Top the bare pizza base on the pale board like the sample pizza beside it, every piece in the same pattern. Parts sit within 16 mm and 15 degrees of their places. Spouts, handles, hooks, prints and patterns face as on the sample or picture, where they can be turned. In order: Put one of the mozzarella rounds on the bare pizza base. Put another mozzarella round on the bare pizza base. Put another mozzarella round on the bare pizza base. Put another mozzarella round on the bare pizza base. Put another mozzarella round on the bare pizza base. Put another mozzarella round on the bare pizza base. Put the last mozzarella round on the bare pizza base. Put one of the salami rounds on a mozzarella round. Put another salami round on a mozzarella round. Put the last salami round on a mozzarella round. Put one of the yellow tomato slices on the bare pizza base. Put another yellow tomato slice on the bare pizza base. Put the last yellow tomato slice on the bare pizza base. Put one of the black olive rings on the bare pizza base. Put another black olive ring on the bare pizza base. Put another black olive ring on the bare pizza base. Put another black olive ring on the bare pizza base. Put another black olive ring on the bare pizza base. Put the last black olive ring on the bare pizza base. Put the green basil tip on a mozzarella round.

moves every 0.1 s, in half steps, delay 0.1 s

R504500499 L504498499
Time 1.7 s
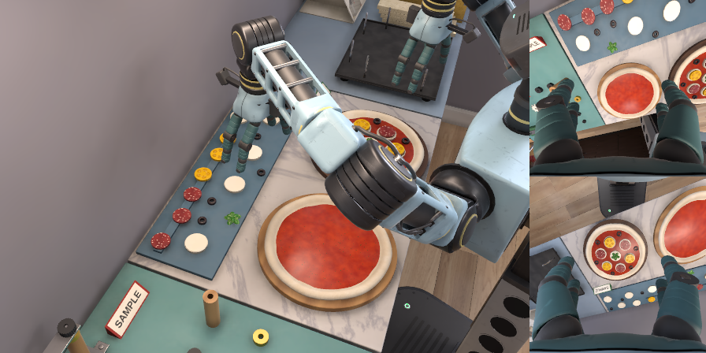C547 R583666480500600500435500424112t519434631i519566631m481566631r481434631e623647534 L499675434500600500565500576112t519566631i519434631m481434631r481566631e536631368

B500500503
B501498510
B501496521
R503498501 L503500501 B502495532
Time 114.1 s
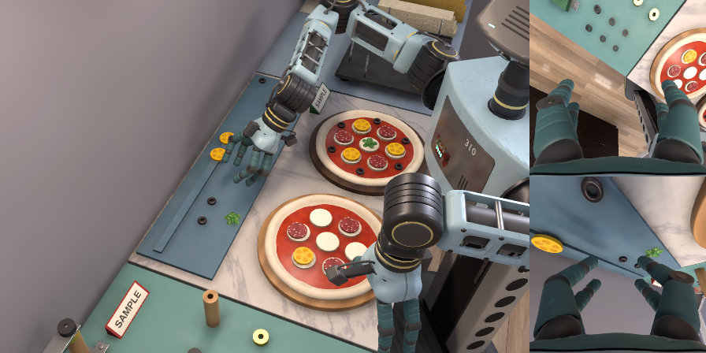C547 R487722463444579474541500409051t519466631i519534631m481533631r481467631e547670546 L543675348500600500479500598112t519566631i519434631m481434631r481566631e618631338

R434512607503502495500
R445520589503502495500
R456528571503502495500
R470528550
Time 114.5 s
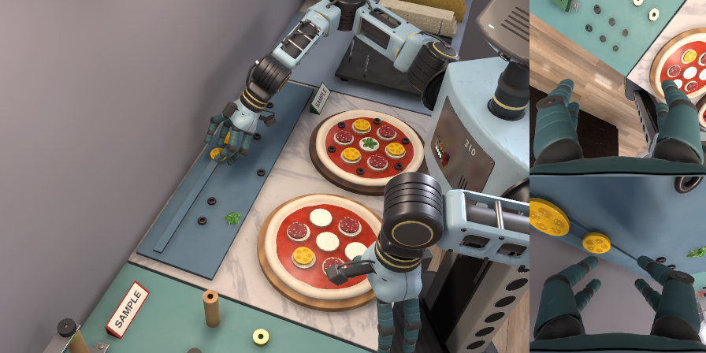C547 R476724480447581475541499409051t519466631i519534631m481533631r481467631e554672553 L543675348500600500479500598112t519566631i519434631m481434631r481566631e618631338

R481524533
R491514518502502499500
hold
R501502502
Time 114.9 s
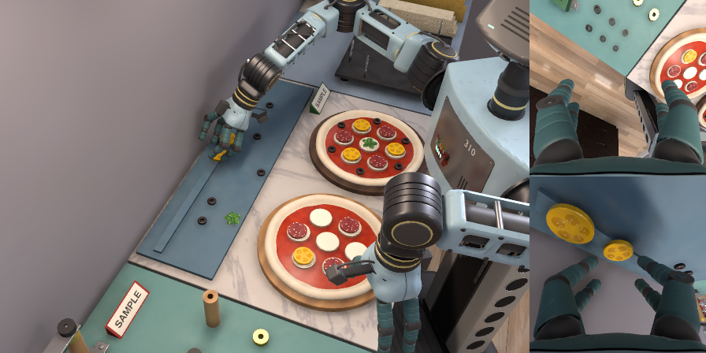C547 R473728486448582477540499408051t519466631i519534631m481533631r481467631e555674554 L543675348500600500479500598112t519566631i519434631m481434631r481566631e618631338

hold
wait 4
R503498497
hold
hold
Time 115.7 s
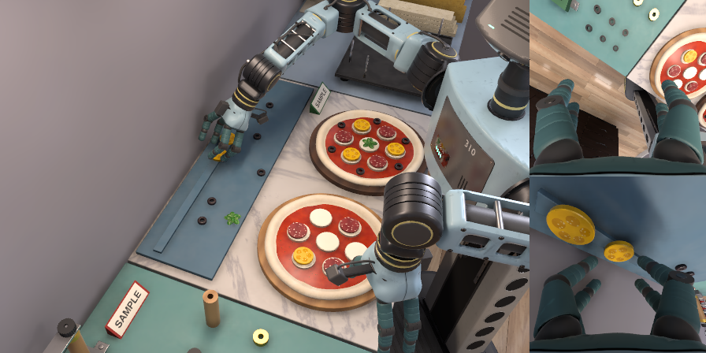C547 R473729486447582477539500408051t519466631i519534631m481533631r481467631e554674553 L543675348500600500479500598112t519566631i519434631m481434631r481566631e618631338

hold
hold
R502510499t500501500i500499500m500499500r500501500
R503522501
R503522501
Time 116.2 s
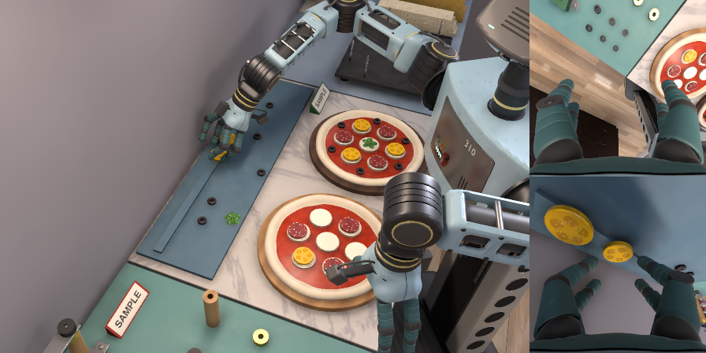C547 R473729486448582477539500408051t519467631i519533631m481533631r481467631e554674553 L543675348500600500479500598112t519566631i519434631m481434631r481566631e618631338

R503514501
hold
hold
hold
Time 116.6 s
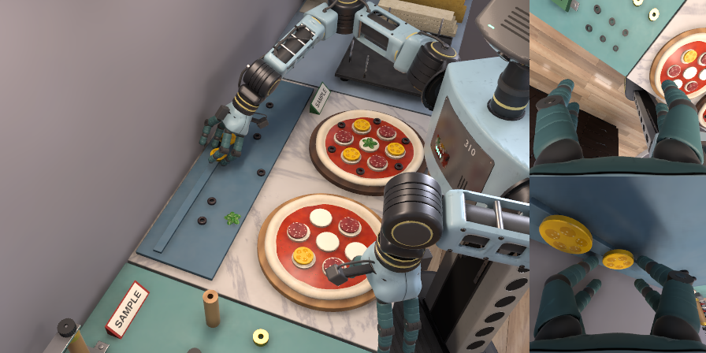C547 R473732486447582477539500408050t519467631i519533631m481533631r481467631e554675553 L543675348500600500479500598112t519566631i519434631m481434631r481566631e618631338

Rt500506500i500494500m500494500r500506500
R502500499t500502500i500498500m500498500r500502500
Rt500505499i500492499m500493499r500507499
Rt500506500i500495500m500495500r500505500
Ri500495500
